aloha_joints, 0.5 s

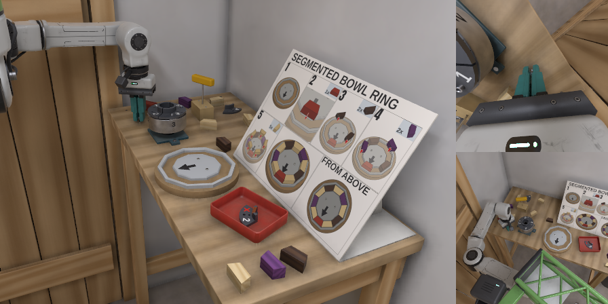R joints -21 87 94 84 -87 -86 -53, 812 -208 21, 0 0 -100, 18 98 0, 7. Torso joints 357. Base. Camera -337 -327 527, 87 -11 -48, -11 -99 4
[-0.365, 1.511, 1.641, 1.468, -1.516, -1.494, -0.931, 0.08, 0.357, 0.000, 0.000, 0.000]

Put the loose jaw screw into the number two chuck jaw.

[-0.367, 1.547, 1.602, 1.495, -1.548, -1.538, -0.890, 0.00, 0.357, 0.000, 0.000, 0.000]
